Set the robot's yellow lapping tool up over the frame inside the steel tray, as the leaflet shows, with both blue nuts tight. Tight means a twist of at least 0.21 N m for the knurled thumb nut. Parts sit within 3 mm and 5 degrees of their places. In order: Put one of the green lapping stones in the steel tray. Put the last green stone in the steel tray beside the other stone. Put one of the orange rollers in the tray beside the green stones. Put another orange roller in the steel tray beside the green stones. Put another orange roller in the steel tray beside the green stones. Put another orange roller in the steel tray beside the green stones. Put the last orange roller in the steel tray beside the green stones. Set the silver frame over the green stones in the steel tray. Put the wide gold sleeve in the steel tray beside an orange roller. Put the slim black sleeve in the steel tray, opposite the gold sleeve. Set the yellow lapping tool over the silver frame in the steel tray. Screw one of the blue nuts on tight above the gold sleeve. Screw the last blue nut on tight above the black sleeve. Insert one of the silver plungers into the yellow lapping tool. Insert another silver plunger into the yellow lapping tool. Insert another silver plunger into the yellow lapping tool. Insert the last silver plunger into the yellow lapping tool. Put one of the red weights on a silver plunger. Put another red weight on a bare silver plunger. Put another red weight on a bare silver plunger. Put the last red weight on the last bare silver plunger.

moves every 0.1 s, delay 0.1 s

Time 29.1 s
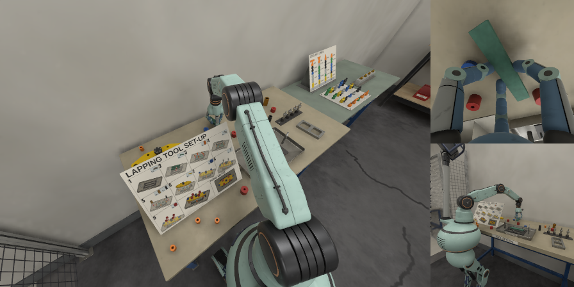C550 R501664427500600500596500473029t500479646i522514647m482508645e518571348

R531480477500483500500
R534488475499482500500
R534495474499483499500
R533498474500482499500
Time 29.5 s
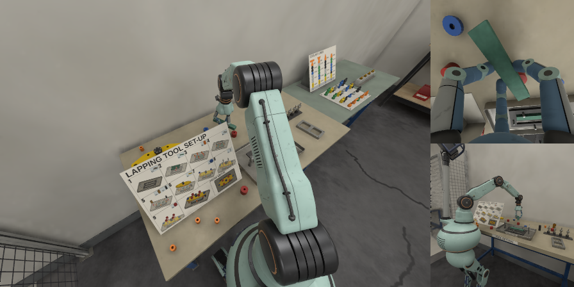C550 R514657417499600501600501498029t500479646i523513647m483508645e524554342

R532499476500482500500m506503499
R532499476499482500500
R532499476499482499500
R531499476499482499500i486492494m506498496
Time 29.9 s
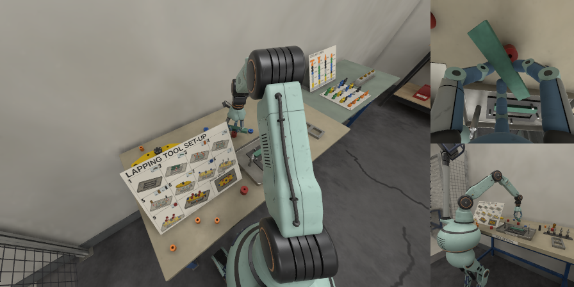C550 R528657406499600501597501526029t500479646i523513647m483509645e530544336

R531500476500482500500
R531500476500482500500
R532500476499482499500
R532499476499483499500
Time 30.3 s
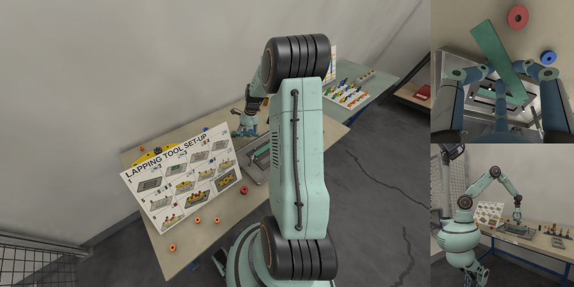C550 R542657395499600501586501551028t500479645i522514647m483507644e536537330

R532500476500483500500i487491494m506501499
R533500475500482500500
R533500475500482499500
R534500474500483499500
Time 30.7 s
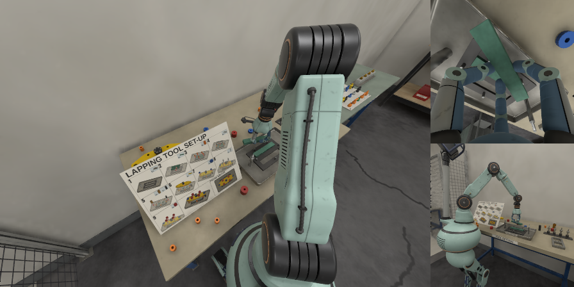C550 R557657384499600501569500572028t500479645i522514647m483507644e542532325

R533502474499484499500i487490494m507502498
R530504477499485499500
R526507481499488500500
R519510486500490500500
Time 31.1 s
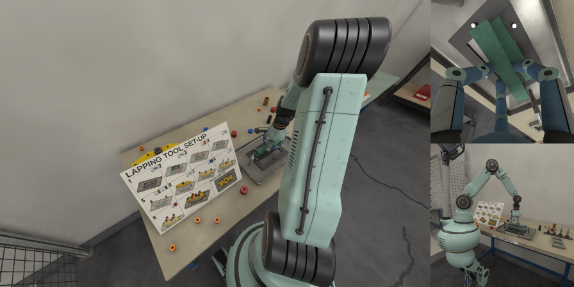C550 R570658374499600500550500586028t500479645i523513647m483507644e548529321

R512512490500493499500
R506507495500496499500
hold
hold
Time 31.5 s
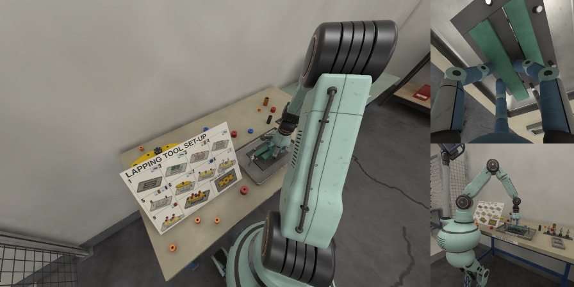C550 R575662370499600500542500591028t500479645i523513647m483507644e552530322

hold
R500504499500500501500
R500509498499499502500
R500511499496499498500
R499509501495500494500m507503498
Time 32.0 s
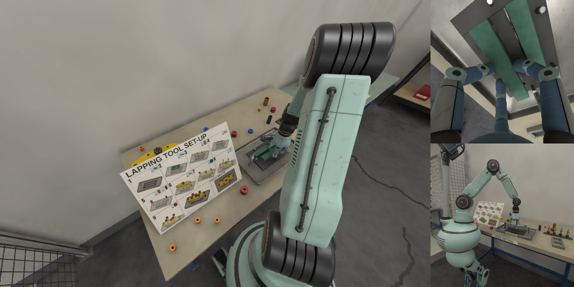C550 R575664369498600499541501591028t500479645i523513647m483507644e553531323

R499506501497500495500
R500504500
R499502499
R498501498
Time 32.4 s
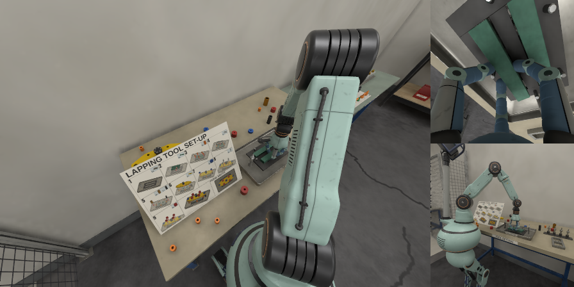C550 R575667369504600494541503591028t500479645i523513647m483508644e552534326

R498500499499500501500
R499500500498500502500
R499501501
R499501502500500501500
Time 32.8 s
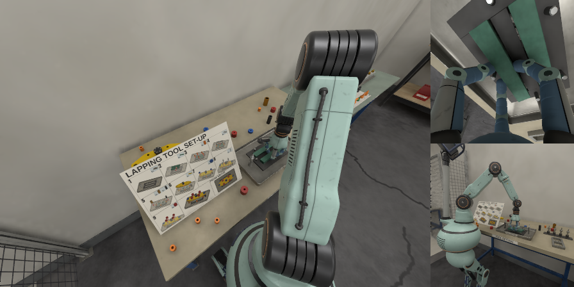C550 R574668369503600493541505591028t500480645i523514647m483508644e552535327

R499501501503500503500
R501502499505500504500
R501503499505500504500
R501503499504500503500
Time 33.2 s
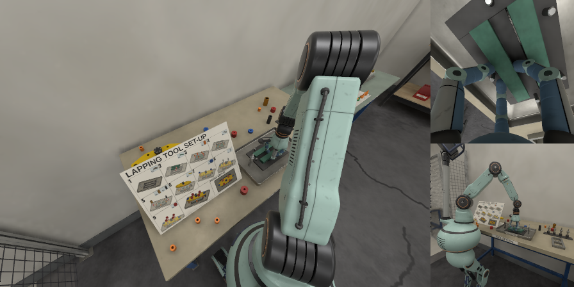C550 R574669369499600497541504591028t500480645i523514647m483508644e553535326

hold
R500500500501500500500
R500500500
hold
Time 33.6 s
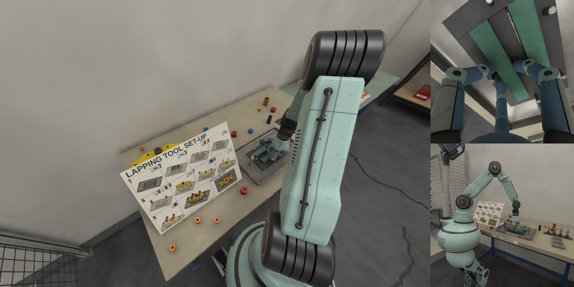C550 R575669369497600500541501591028t500480645i523514647m483508644e554534326

Rt500503499i490492496m505501499
Rt500501500i496497499m502501500
Rt500499500i501501500m499501500
R500501500t500497500i503502500m497502500
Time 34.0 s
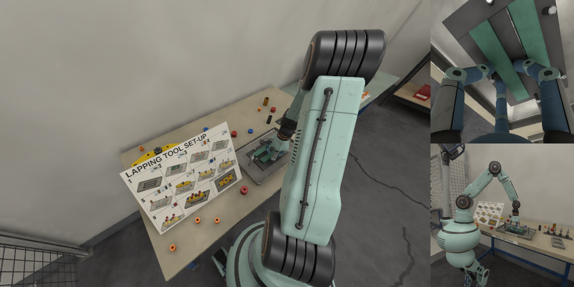C550 R575669369497600501541501591028t500480645i523514647m483508645e554534326

R500501500t500495500i504502500m496503500
Rt500488500i508504499m490508501
Rt500487500i508504499m490508501
Rt500492501i507503499m493506502
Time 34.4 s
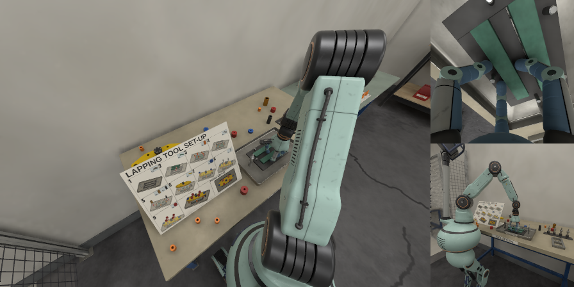C550 R575669369497600501541501591043t500471646i528517647m476512645e554534326

Rt500498501i501500500m496503501
Rm497502502
Ri498499500
Ri498499500m497502501
Rm496503501
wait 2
R501491499t500505500i496498500m503499501
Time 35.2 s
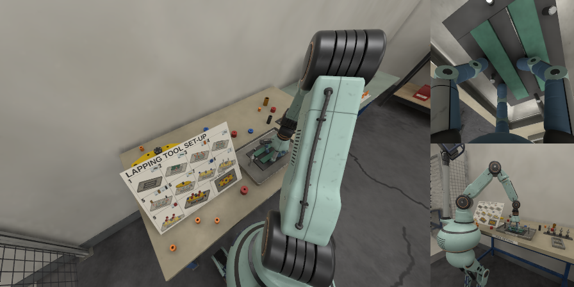C550 R575669369497600501541501591051t500467647i529517646m472516646e554534326

R500481499
R493475503500498501500t500505500i496498500
R484472510501496501500t500501500i500499500m501499499
R472477517501496501500t500504499i495497499m506497498
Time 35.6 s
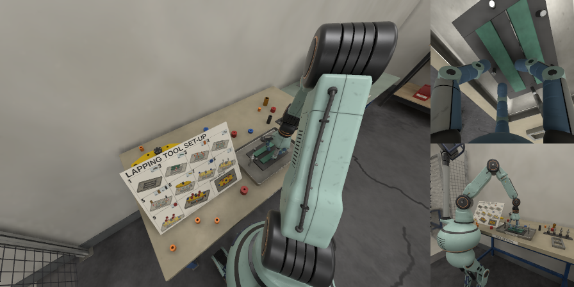C550 R573662370496600501540501592043t500471647i526515646m474515647e552530322

R461484522501495501500t500501500i498499500m502498500
R456491523501494501500t500503499i496498499m504497499
R454496521500494501500t500499501i501500501m499501501
R453499520501494502500i500500501m500500501
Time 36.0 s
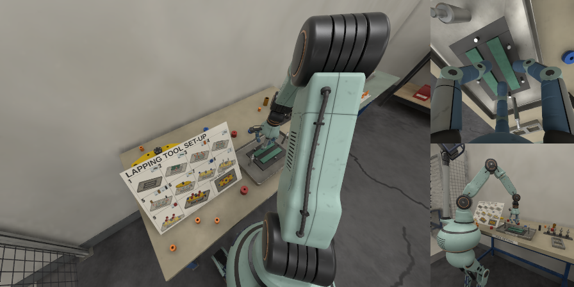C550 R558654378495600502533500595037t500473646i523513646m477513646e544528320

R451500518501494502500m499501501
R450499515501493502500
R450499513501493502500
R450499512502493501500
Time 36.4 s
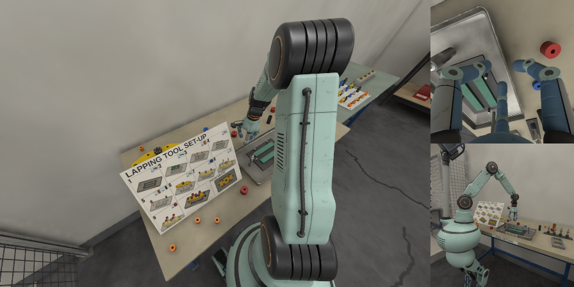C550 R537654386494600502523499597038t500473647i523513647m477514647e536530323

R449499511502493501500
R449498510501493502500
R449497509501493502500
R449498509502493501500
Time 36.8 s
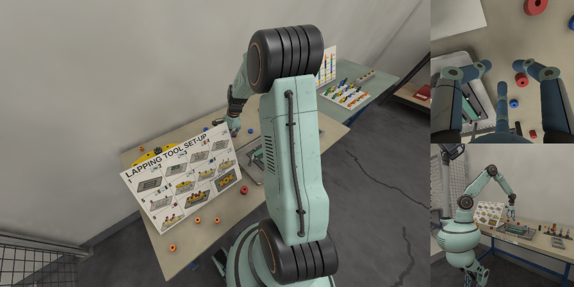C550 R514653392492600503513498599038t500473647i523513647m477514647e527533325

R449498508502493501500
R449498507503493502500
R449498506503493502500
R449498505503493502500
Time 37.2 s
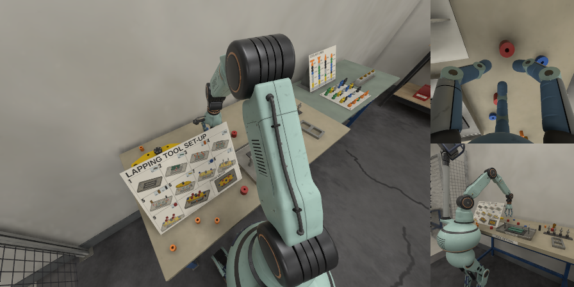C550 R491652395491599505502495600038t500473647i523513647m477514647e517537326

R448498503503493502500
R448499500503493501500
R449500497503493501500
R449500494504493502500
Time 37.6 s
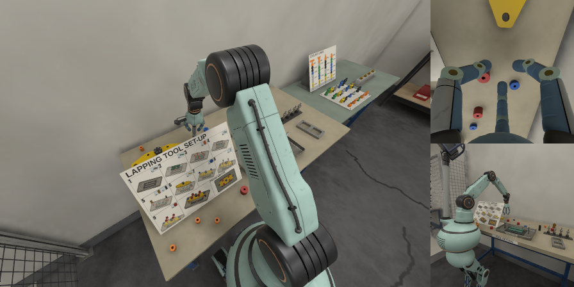C550 R468652397489599508491491599038t500473647i523513647m477514647e507542326

R450500492504493502500
R449500491503494502500
R450502490502494502500
R449502490502494501500
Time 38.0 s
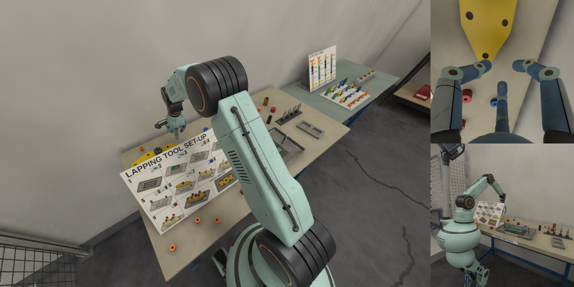C550 R446652394486598512481486597038t500473647i523513647m477514647e498546325

R449502490503494501500
R448502490502494501500
R450502491502494501500
R453504492502495501500
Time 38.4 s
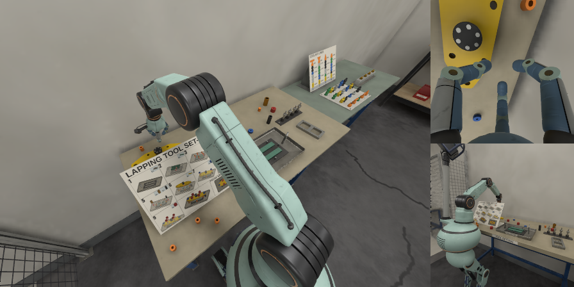C550 R423653390484598513473483595038t500473647i523513647m477514647e487555323

R455506492501495501500
R461510493501496500500
R468514494501497500500
R478517495501497501500
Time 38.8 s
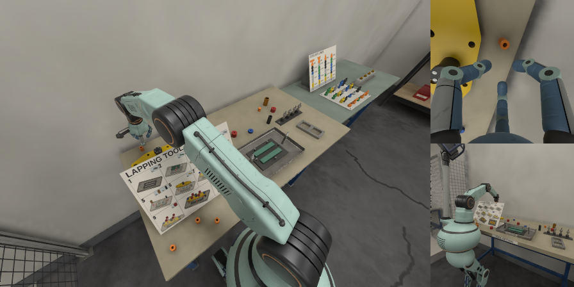C550 R403655387483598514466481592038t500473647i523513647m477514647e476569322

R487517497501498501500
R495511499
R499504500
hold
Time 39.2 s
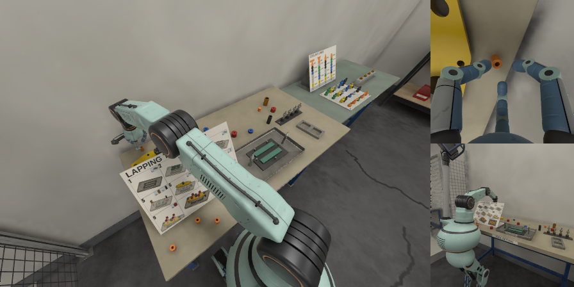C550 R397662385483597514463480591038t500473647i523513647m477514647e472577322

hold
R501506499t500502500i499499500m501499500
R502513498500499499500t500505498i495497498m505497498
R502515499t500504500i497498500m503498500
